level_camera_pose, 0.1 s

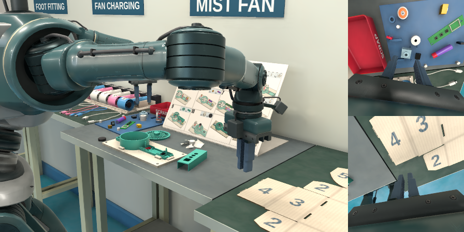R 165 354 827, 0 100 0, 52 0 -86, 10. L -131 371 1559, 0 100 0, -92 0 -40, 40. Base. Camera 452, 0 27 96, 100 0 0
R541589457500600500552500414010 L467593640500600500408500460040 B500500500

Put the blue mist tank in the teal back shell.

L467599640500600500411500454040
